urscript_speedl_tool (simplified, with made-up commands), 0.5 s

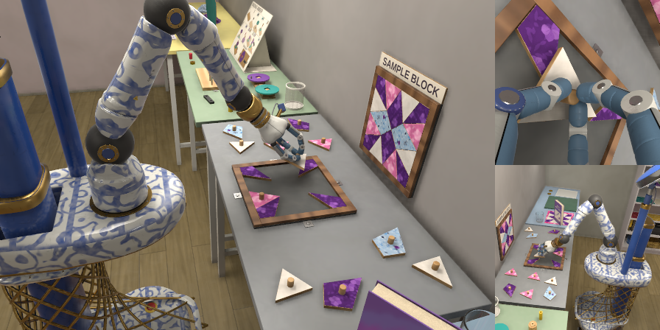R 165 596 988, 72 69 -2, 32 -36 -87, 9, tips 0 -15 147, 7 4 144, -12 8 147. Base. Camera 685, 1 55 84, 100 -2 0

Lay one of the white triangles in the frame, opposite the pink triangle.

speedl(in_tool([-0.013, -0.078, 0.024, 0.00, 0.00, 0.00]), a=5)
rq_move(255)
set_thumb([0.000, -0.002, 0.001])
set_index([0.003, 0.002, 0.000])
set_middle([0.000, 0.001, 0.000])
set_base([0.000, 0.000, 0.000])
